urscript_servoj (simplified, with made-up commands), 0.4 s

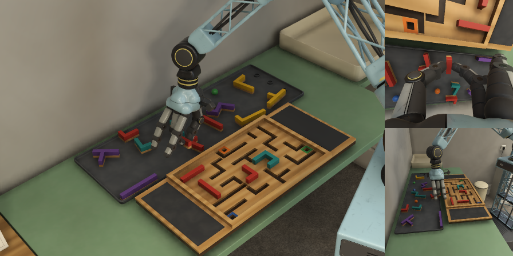R joints 41 52 39 97 -28 43 -67, 745 -113 99, 2 19 -98, 26 95 19, 8, tips 0 -17 176, 30 106 172, 0 15 179, -30 101 173. Torso joints 548. Base. Camera -21 1083 1231, 42 -67 -61, -88 -48 -7
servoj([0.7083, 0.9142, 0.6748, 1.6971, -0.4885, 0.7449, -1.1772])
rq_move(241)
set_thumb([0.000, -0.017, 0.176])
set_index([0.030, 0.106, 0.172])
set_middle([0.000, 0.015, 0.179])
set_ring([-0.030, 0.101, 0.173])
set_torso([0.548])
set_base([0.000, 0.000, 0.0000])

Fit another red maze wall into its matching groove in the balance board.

servoj([0.9583, 0.8830, 0.7171, 1.8225, -0.4453, 0.7288, -1.3270])
rq_move(255)
set_thumb([0.000, -0.010, 0.174])
set_index([0.030, 0.112, 0.168])
set_middle([0.000, 0.004, 0.175])
set_ring([-0.030, 0.101, 0.174])
set_base([0.000, 0.000, -0.0003])
